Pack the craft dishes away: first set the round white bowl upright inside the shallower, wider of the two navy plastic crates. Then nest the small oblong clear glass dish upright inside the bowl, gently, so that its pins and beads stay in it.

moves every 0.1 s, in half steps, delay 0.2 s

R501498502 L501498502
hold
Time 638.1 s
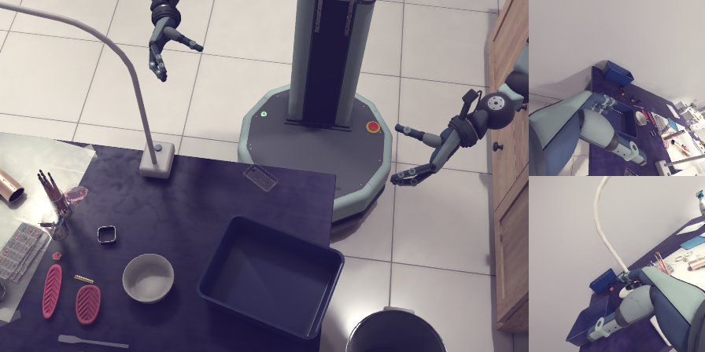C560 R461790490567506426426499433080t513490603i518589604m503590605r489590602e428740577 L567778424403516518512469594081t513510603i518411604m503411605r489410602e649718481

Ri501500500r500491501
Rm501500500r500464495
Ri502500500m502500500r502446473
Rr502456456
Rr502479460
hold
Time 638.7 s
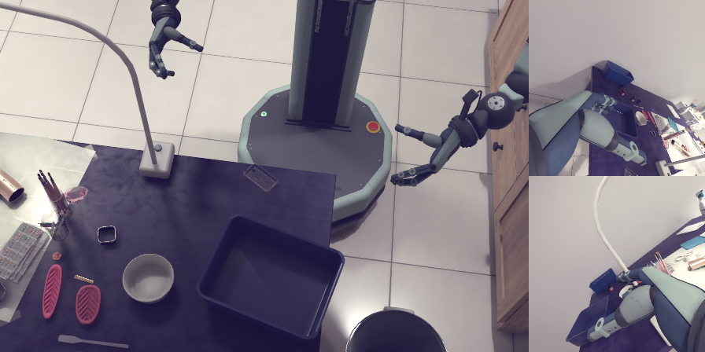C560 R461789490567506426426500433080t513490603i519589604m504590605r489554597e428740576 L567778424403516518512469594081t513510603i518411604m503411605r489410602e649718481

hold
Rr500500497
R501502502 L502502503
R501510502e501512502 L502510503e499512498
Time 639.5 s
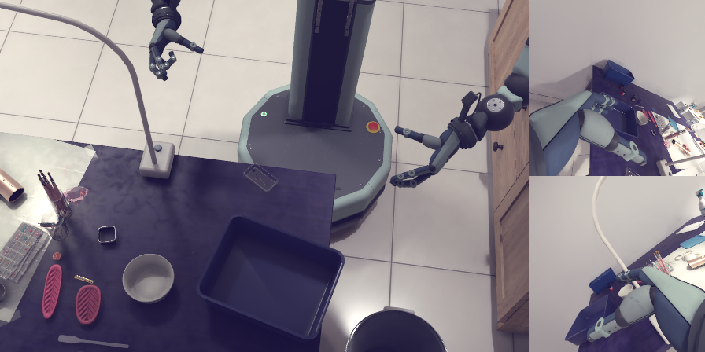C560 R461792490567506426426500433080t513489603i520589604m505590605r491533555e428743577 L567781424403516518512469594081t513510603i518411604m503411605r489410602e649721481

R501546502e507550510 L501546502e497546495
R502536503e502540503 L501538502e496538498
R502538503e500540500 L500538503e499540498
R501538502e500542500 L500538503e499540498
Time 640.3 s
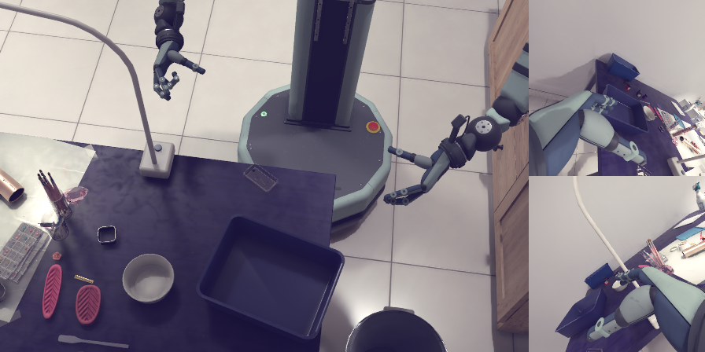C560 R461811490567505426426500433080t513489603i520589604m505590605r491533555e429762579 L567799424403516518512469594081t513510603i518411604m503411605r489410602e648739481

R501540502e499542498 L502540503e500542500
R501542502e500544500 L501542502e499544498
R501542502e500544500 L501542502e499544498
R501540502e499542498 L500540503e499542498
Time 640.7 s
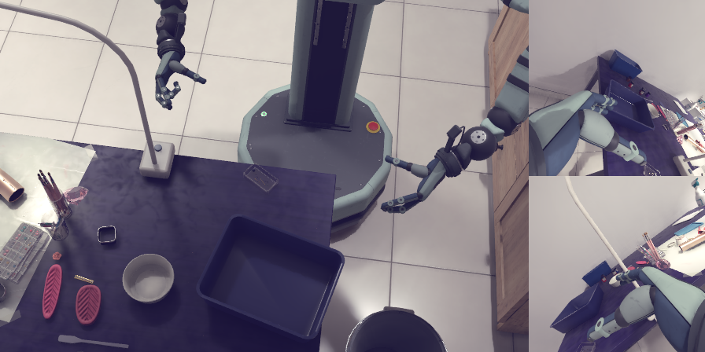C560 R461819490567505426426499433080t513489603i520589604m505590605r491533555e429770579 L567808424403516518512469594081t513510603i518411604m503411605r489410602e648748481

R502542503e499542498 L500538503e500542500
R501542502e500544500 L501542502e499544498
R501542502e500544500 L501542502e499544498
R500540503e499542498 L501542502e499544498
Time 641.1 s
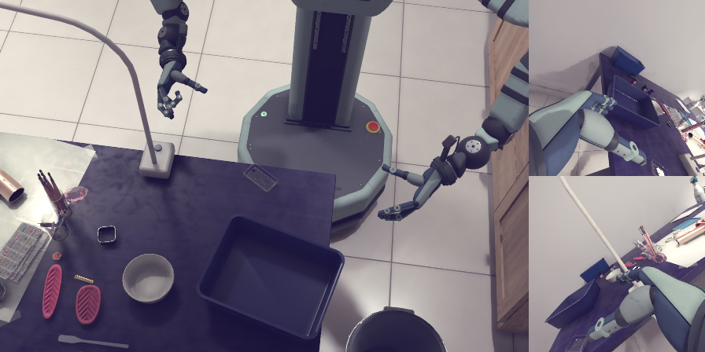C560 R462829490567506426426500433080t513489603i520589604m505590605r491533555e429780578 L567817425403516518512469594081t513510603i518411604m503411605r489410602e648757481

R500536503e495536493 L501536502e501540502
R501526502e491528484 L501526502e502534503
R503516500e494518487 L501514502e504520502
Re499508496
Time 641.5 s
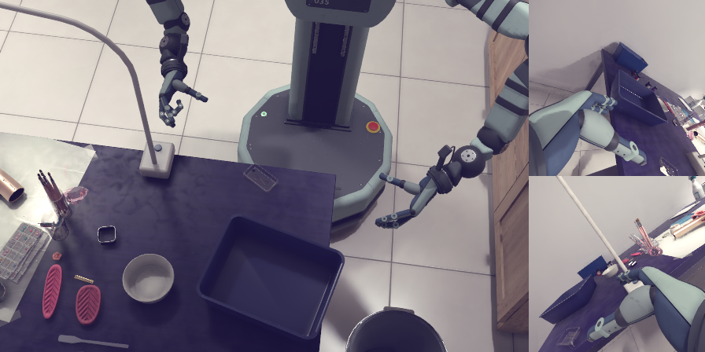C560 R461837490567506426426500433080t513489603i520589604m505590605r491533555e429788578 L567826424403516518512469594081t513510603i518411604m503411605r489410602e648766481

hold
R500500503
hold
hold
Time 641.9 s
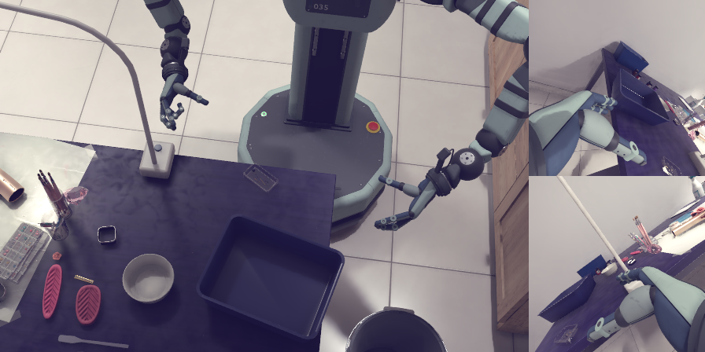C560 R462839490567505426426500433080t513489603i520589604m505590605r491533555e428790576 L567828424403516518512469594081t513510603i518411604m503411605r489410602e649768482

R503496490503500508500t500502501i500495501m500498500
R508490477505500514500t500506501i500491501m500494500
R513482464508500521500t500509501i500489501m500491500
R517476454511500526500t500510501i500490500m500489500
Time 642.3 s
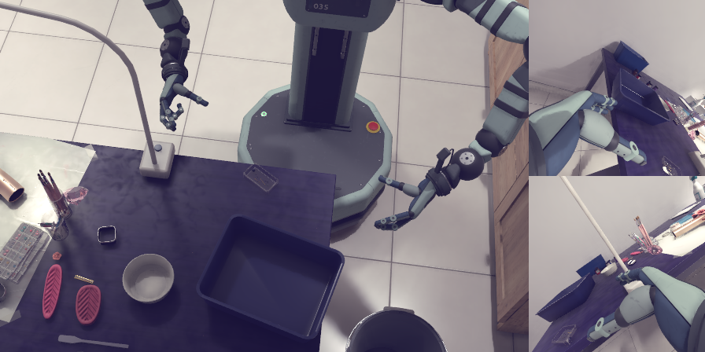C560 R462839489567509426426498433080t513490604i520586605m505589605r491533555e427790575 L567828425403516518512469594081t513510603i518411604m503411605r489410602e649768482

R519476447513498532500t500511500i500490500m500489500
R520476445514500534500t500511500i500489500m500489500
R518474443513500532500t500511500i500489500m500489500
R517476444513500532500t500511500i500496500m500489500
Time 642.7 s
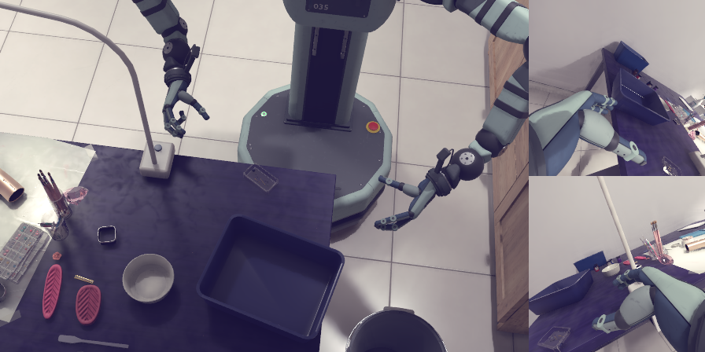C560 R465835479563529428428488432058t513503605i520572605m505576605r491533555e424782561 L567828424403516518512469594081t513510603i518411604m503411605r489410602e649768482

R513478442514500534500t500504500i500496500m500495500
R512478440514500534500t500503500i500497500m500495500
R512482440514500534500t500503500
R509484440514498534500t500508499i500496499m500495499
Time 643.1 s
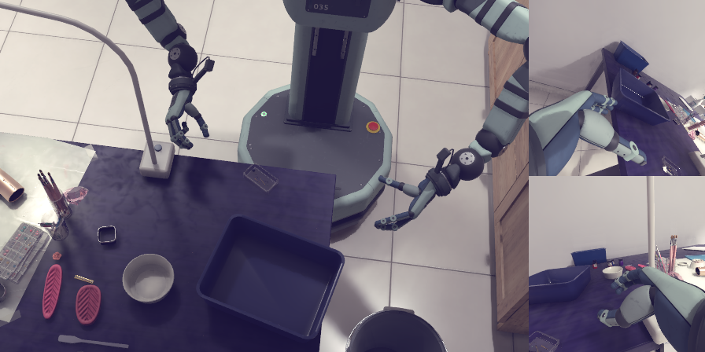C560 R467832466553551432432478430039t513513605i520565606m505565605r491533555e424771544 L567828425403516518512469594081t513510603i518411604m503411605r489410602e649768482

R508486438516498533500t500501500i500499500m500499500
R505488438515500531500t500502500i500499500m500499500
R502492437513500532500t500498500i500502500m500502500
R497494436514500534500i500501500m500501500
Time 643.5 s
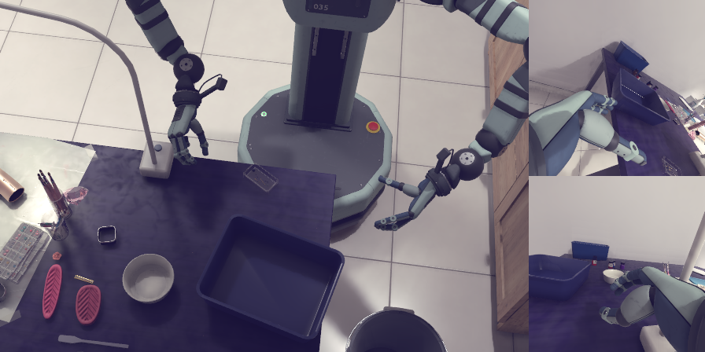C560 R468829453539569439439469427031t513517604i520561605m505561605r491533555e431756529 L567828424403516518512469594081t513510603i518411604m503411605r489410602e649768482

R493496434514500534500
R488498435514500534500
R484504436515500536500
R480506433517502534500
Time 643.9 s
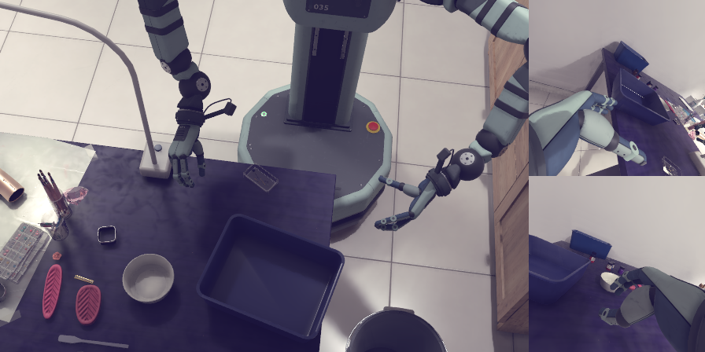C560 R467828439520582446448462423034t513516604i520562605m505562605r491533555e446741515 L567828424403516518512469594081t513510603i518411604m503411605r489410602e649768482

R473510431516502533500
R466514428514500534500
R461520427514500534500
R458522427514500534500
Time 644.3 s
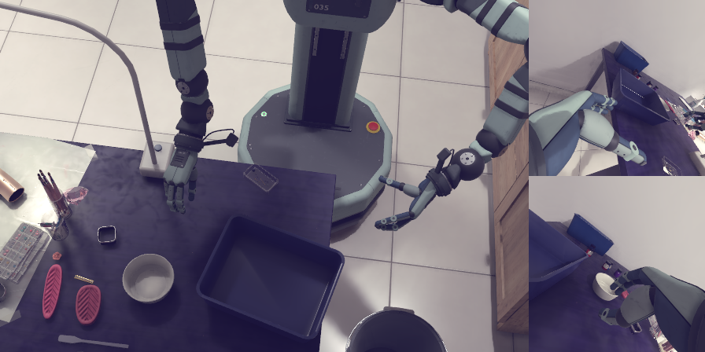C560 R461830424498589455458459419034t513516604i520563605m505562605r491533555e460738504 L568828424403516518512469594081t513510603i518411604m503411605r489410602e649768482

R459522431513500532500
R461522437511500529500
R467516453508500521500
R478510469506500515500
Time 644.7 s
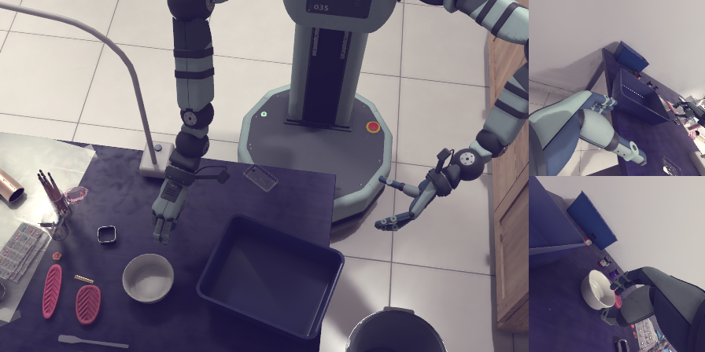C560 R452835408476590464468458415034t513516604i520563605m505562605r491533555e469747493 L568828424403516518512469594081t513510603i518411604m503411605r489410602e649768482

R488504486
hold
hold
hold
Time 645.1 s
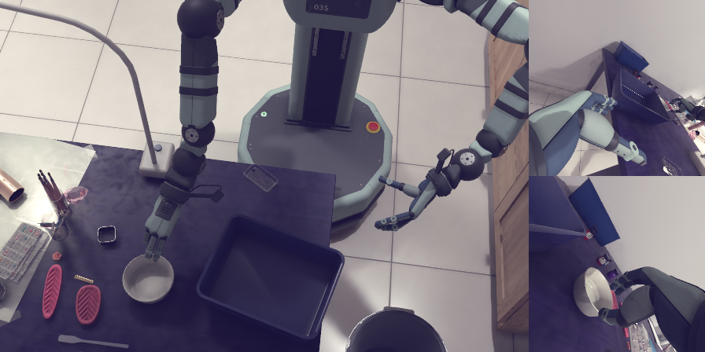C560 R448837402468589468472459413034t513516604i520563605m505562605r491533555e474754488 L568828424403516518512469594081t513510603i518411604m503411605r489410602e649768482

hold
hold
R498498504
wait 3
R498518501t500503500i500497500m500497500
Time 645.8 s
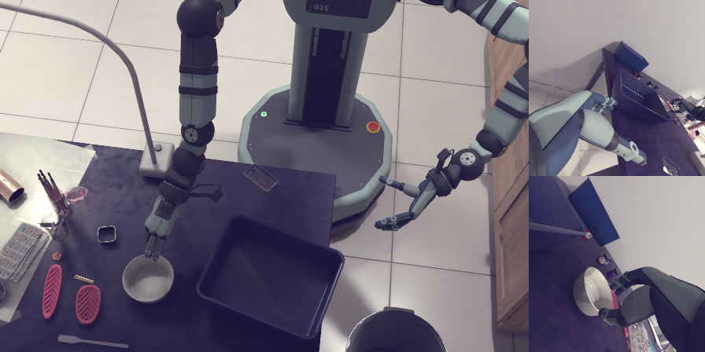C560 R448837402468589468472458414034t513516604i520563605m505562605r491533555e473754489 L568828424403516518512469594081t513510603i518411604m503411605r489410602e649768482

R498536501t500505500i500495500m500495500
R496544501
R494540499t500504500i500498500m500498500
R494538499t500499500i500499500
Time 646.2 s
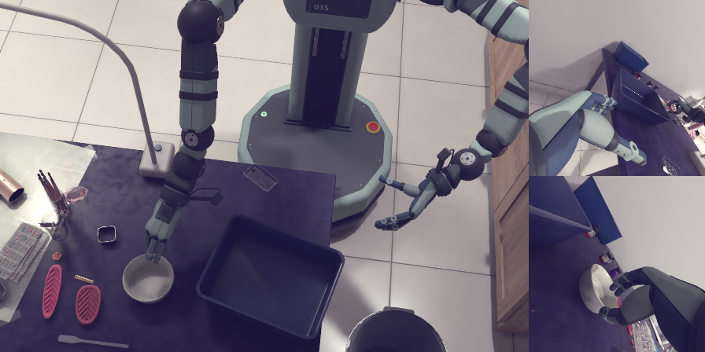C560 R448842402468589468472459413028t513519604i520559605m505559605r491533555e474757488 L568828424403516518512469594081t513510603i518411604m503411605r489410602e649768482

R496532498t500502500i500496500m500496500
R497518500t500504500i500495500m500495500
Ri500495500
Rt500504500i500496500m500496500
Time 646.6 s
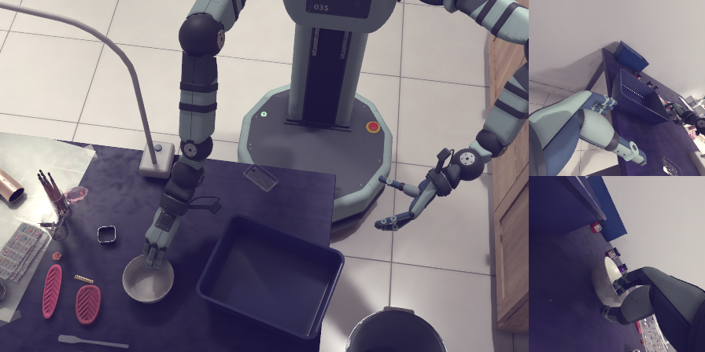C560 R447849401468589468472459413023t513521604i520556605m505556605r491533555e474765486 L567828424403516518512469594081t513510603i518411604m503411605r489410602e649768482

Rt500504500i500495500m500495500
Rt500504500i500495500m500495500
Rt500504500i500495500m500495500
Rt500504500i500494500m500495500
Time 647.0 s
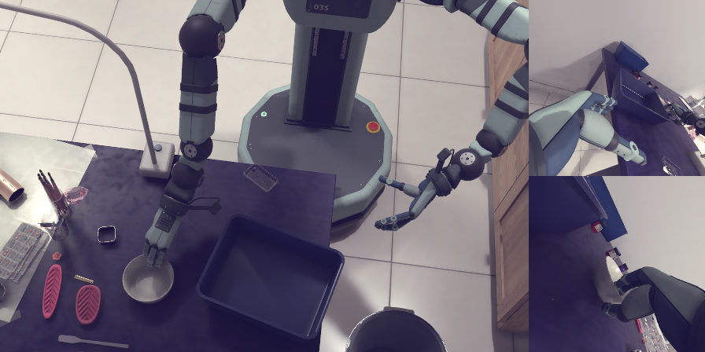C560 R447849401468589467472458413012t513526604i520550606m505550605r491533555e474765486 L568828424403516518512469594081t513510603i518411604m503411605r489410602e649768482

Rt499504500i500494500m500495500
Rt499504500m500495500
R500496503t500502500m500499499
R500486503t501508497i499495498m500496497r500500499
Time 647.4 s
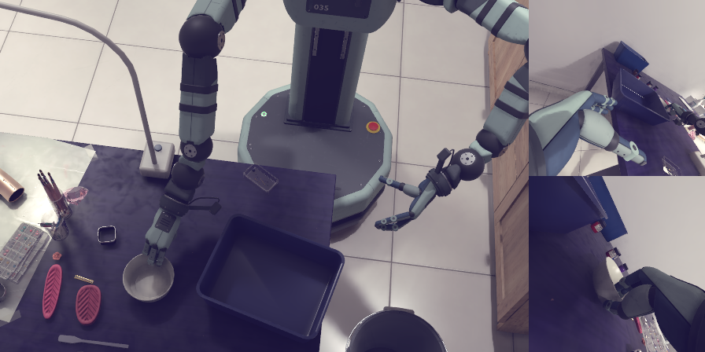C560 R447849401468589467472458413002t513530605i520544606m505545606r491533555e474765486 L568828424403516518512469594081t513510603i518411604m503411605r489410602e649768482

R500472503t502516494i498492497m499493496r500500498
R498454501t502517493i498492496m499492496r500500497
R501444502t502513495i498494497m499494497
R501448502m500494497r500500498
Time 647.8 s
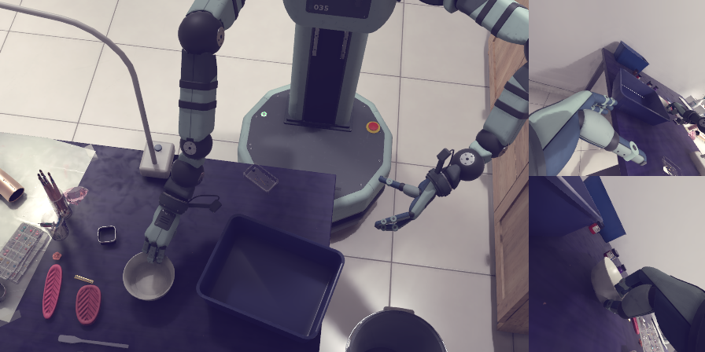C560 R447846401468589468472459413000t512531604i520542606m505545605r491533554e474763486 L567828424403516518512469594081t513510603i518411604m503411605r489410602e649768482

R501458502r500500498
R498476501r500500498
R498490501
Rr500501498
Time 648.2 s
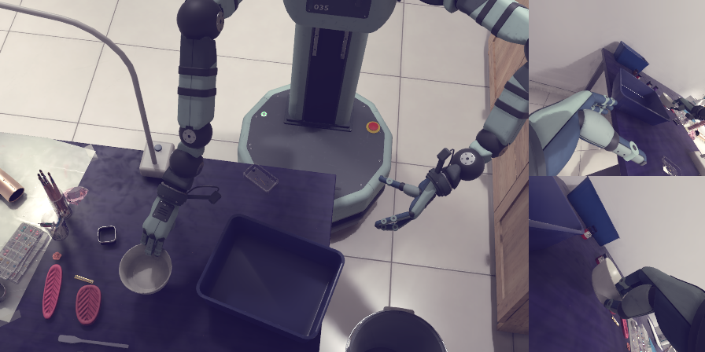C560 R447836401468589468472458414000t513532604i520543605m505544605r491533551e473755488 L568828424403516518512469594081t513510603i518411604m503411605r489410602e649768482

hold
R500496503
R500480503500494500500r500501498
R502460503500486500500
R511446502500476500500
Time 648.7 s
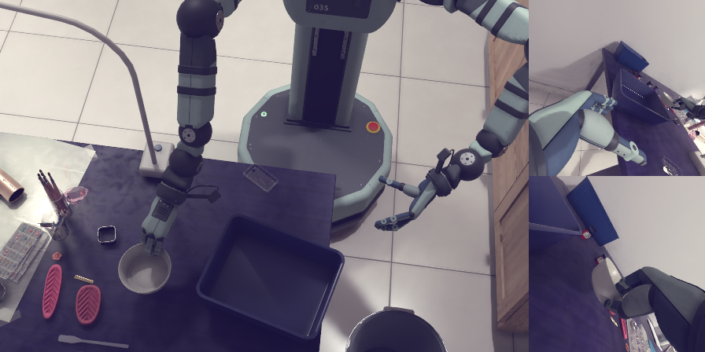C560 R447835401468589468472459413000t513532604i520543605m505544605r491534549e473754489 L567828424403516518512469594081t513510603i518411604m503411605r489410602e649768482

R522442499498470501500 L500498503
R538450498498466501500e487470519
R555462495499464498500
R570478492499464498500
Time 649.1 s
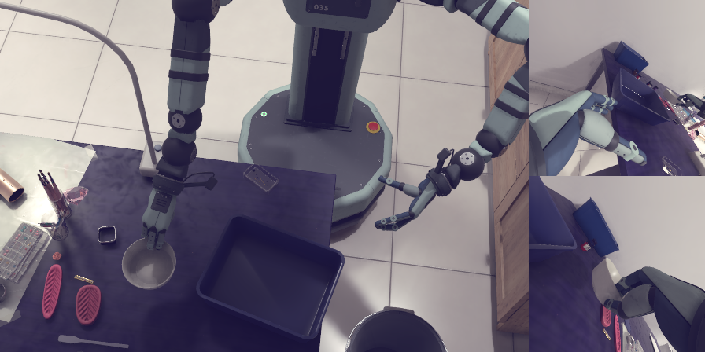C560 R449826401473589463486458410000t513532604i520543605m505544605r491535548e471746493 L567828424403516518512469594081t513510603i518411604m503411605r489410602e649768482

R580490492500464500500r500501499
R589498491500464500500
R594502490499464498500
R596506491499464498500
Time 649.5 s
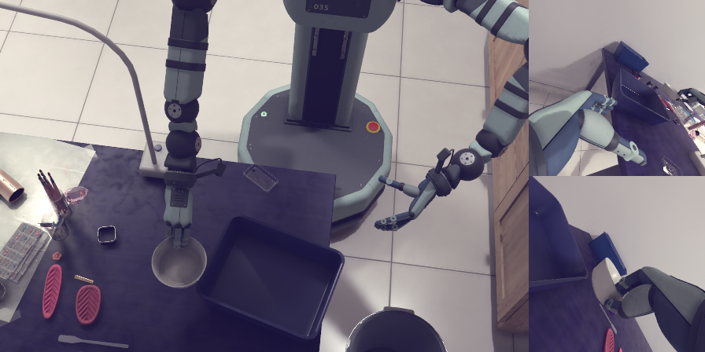C560 R463821399483589458509459409000t513532604i520543605m505544605r491535547e472743494 L567828424403516518512469594081t513510603i518411604m503411605r489410602e649768482

R595506492500464500500
R594508490500464500500
R589508491499466498500
R580512492499468498500
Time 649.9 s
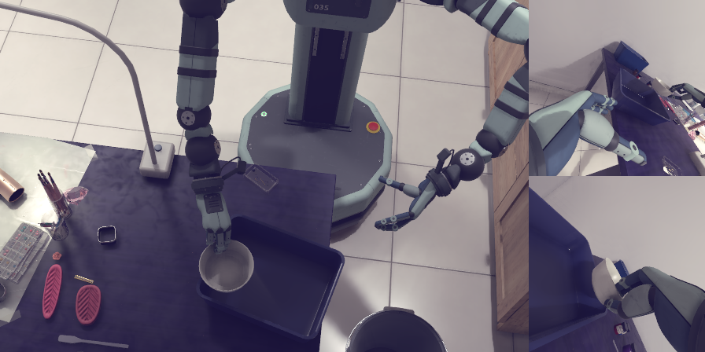C560 R484822396495589455533459415000t513532604i520543605m505544605r491536547e476745491 L567829424403516518512469594081t513510603i518411604m503411605r489410602e649768482

R569516493499468498500
R547522497499474498500
R523524501499482498500
R508516501500490500500
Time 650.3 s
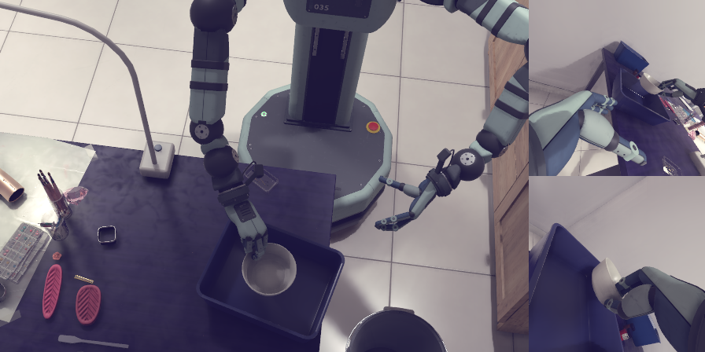C560 R502825394506589455552459425000t513532604i520543605m505544605r491536547e480751487 L568828424403516518512469594081t513510603i518411604m503411605r489410602e649768482

hold
hold
hold
hold
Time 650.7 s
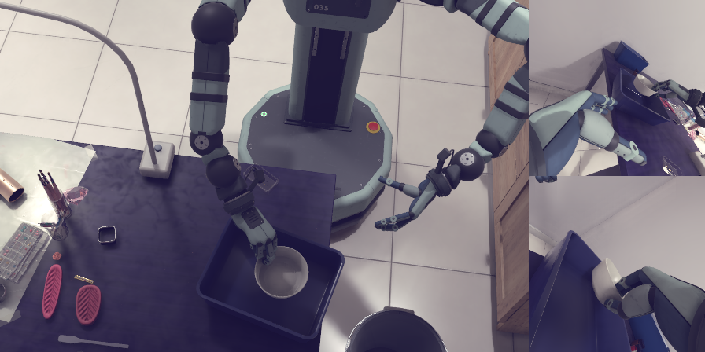C560 R506829393510589456559459430000t513532604i520543605m505544605r491536547e481756486 L567829424403516518512469594081t513510603i518411604m503411605r489410602e649768482

hold
R497496502
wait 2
R500498503
hold
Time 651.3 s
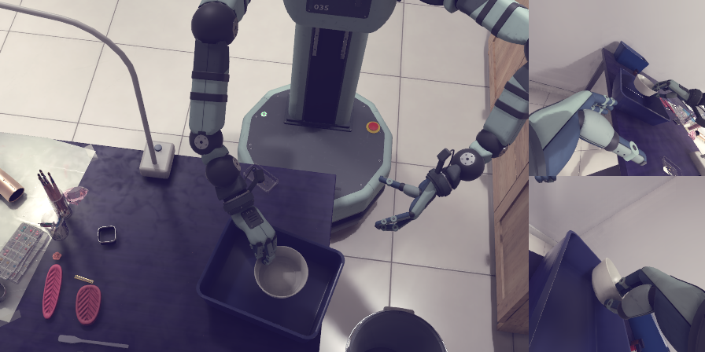C560 R505829393510589456559459430000t513532604i520543605m505544605r491536547e480756486 L568828424403516518512469594081t513510603i518411604m503411605r489410602e649768482

R500502503
R500518503497500500500
R500538503
R498558504
R498566504
R498556504
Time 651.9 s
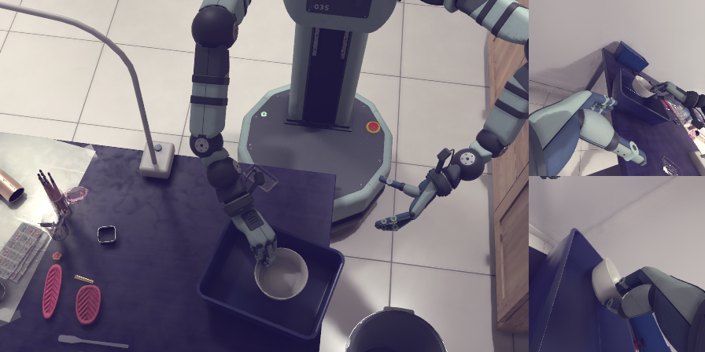C560 R506833393510589455559458431000t513532604i520543605m505544605r491536547e480760485 L568828424403516518512469594081t513510603i518411604m503411605r489410602e649768482

R501538504
R501522504
R500514503
R500512503
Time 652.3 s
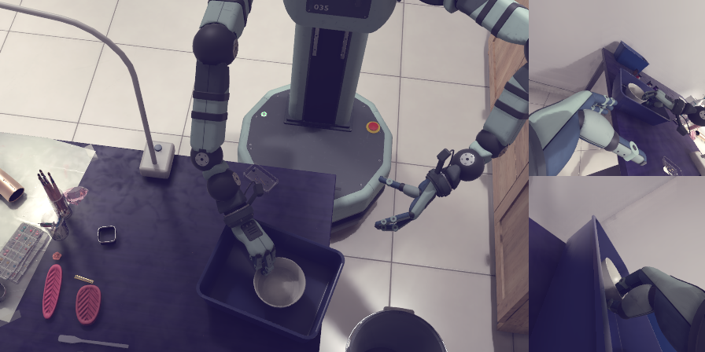C560 R505845393510589455559458431000t513532604i520543605m505544605r491536547e480769483 L567829424403516518512469594081t513510603i518411604m503411605r489410602e649768482

R500512503
hold
Rt503513495i499495498
hold
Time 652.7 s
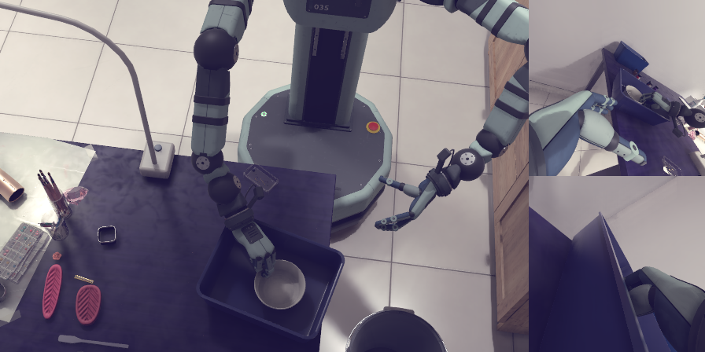C560 R506848393510589455559458431000t513532604i520543605m505544605r491536547e481773483 L568828424403516518512469594081t513510603i518411604m503411605r489410602e649768482

hold
R498500504
R498504504t502509497i498495498m499495497
Rt500503499i499498499m500498499
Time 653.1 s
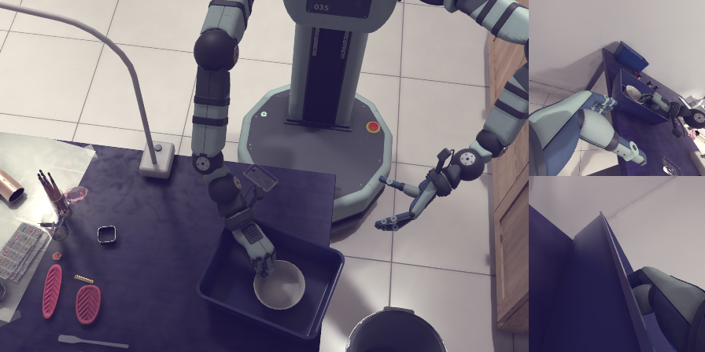C560 R506849393510589455559458431000t513532604i520543605m505544605r491536547e481773483 L568828424403516518512469594081t513510603i518411604m503411605r489410602e649768482

R498500501t500499500i500501500m500501500
hold
Rt500499500i500501500m500501500
Ri500501500m500501500
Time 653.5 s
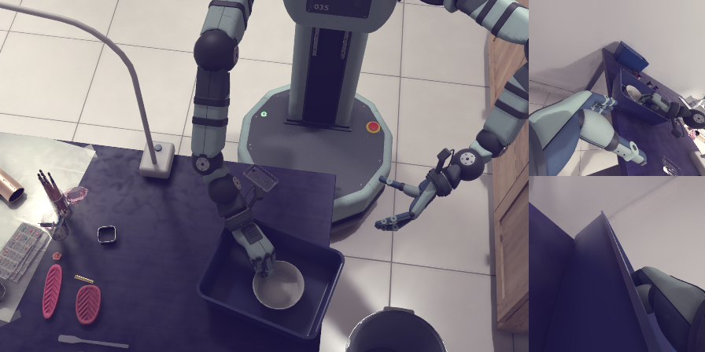C560 R505849393510589455559458431001t513531604i520544605m505545605r491536547e480773483 L568828424403516518512469594081t513510603i518411604m503411605r489410602e649768482

Rt500497500i500503500m500503500
Rt500493500i500508500m500508500r500499502
Ri500508500r500499504
Rt500496500r500500505
Rt500499500r500499505
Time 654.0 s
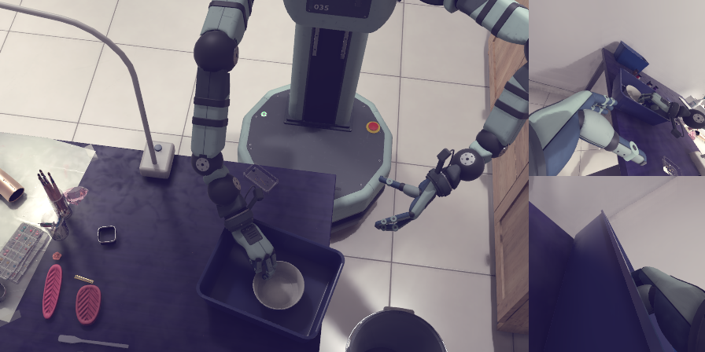C560 R505849393510589455559458431011t513526604i520550605m505551605r491536548e480774483 L568829424403516518512469594081t513510603i518411604m503411605r489410602e649768482

Rt500501500r500499504
R500494503t500499500i500502500m500502500r500499503
R499478506t499496500i500506500m500505500r500499502
R499458508502502499500t499498500i500502500m500502500
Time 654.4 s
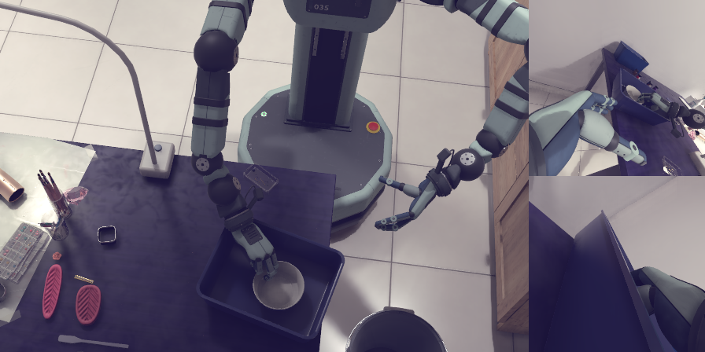C560 R505849393510589455559458431017t513524604i520554606m505554605r491534553e480774483 L568829424403516518512469594081t513510603i518411604m503411605r489410602e649768482

R498442511502504496500t500496500i500504500m500504500r500500501
R500434510503508493500t500494500i500506500m500506500
R499426506505518489500t500491500i500509500m500510500
R500424503508526484500t500489500i500511500m500511500
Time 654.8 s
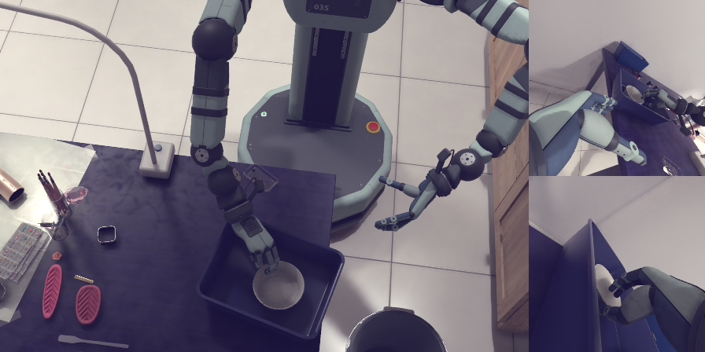C560 R505840395511589456556458429025t513521604i520558606m505558605r491534555e480766484 L568828424403516518512469594081t513510603i518411604m503411605r489410602e649768482

R500432510510530483500t500488500i500511500m500511500
R499444523510530483500t500488500i500511500m500510500e493442525
R499462537509530481500t500492500m500507500
R500480549511530480500
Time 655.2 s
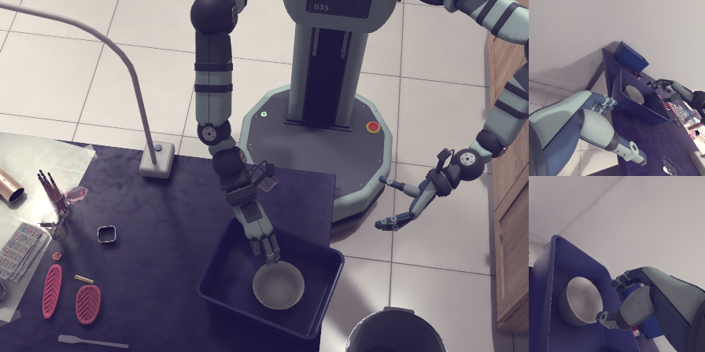C560 R505826396513590459537457418050t512508604i520571606m505571605r491534555e480751488 L568829424403516518512469594081t513510603i518411604m503411605r489410602e649768482

R500496559512530482500
R500506566512530482500
R500516573510532483500
R499520579510532483500
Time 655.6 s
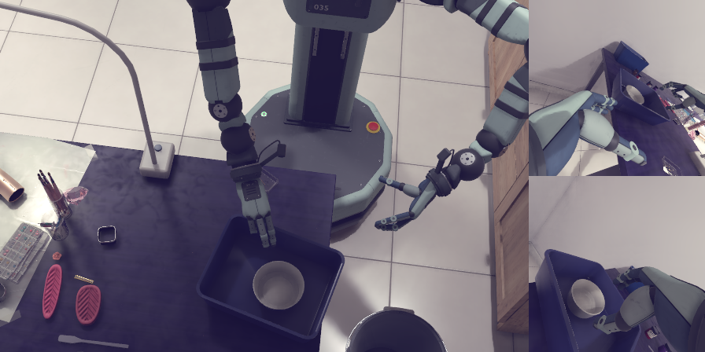C560 R505823407516591462512460409062t512502604i520577606m505576605r491534555e478740493 L568828424403516518512469594081t513510603i518411604m503411605r489410602e649768482

R499522579510530483500
R499524579511530480500
R498526580511532480500
R498526580512532482500
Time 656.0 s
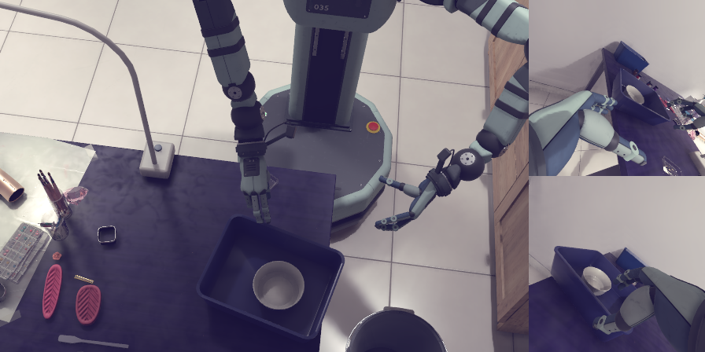C560 R505827423520591464485467407062t512502604i520577606m505576605r491534555e477735497 L568828424403516518512469594081t513510603i518411604m503411605r489410602e649768482

R499526579512532482500
R500528576512532482500
R499532572512532482500
R500534566510532483500
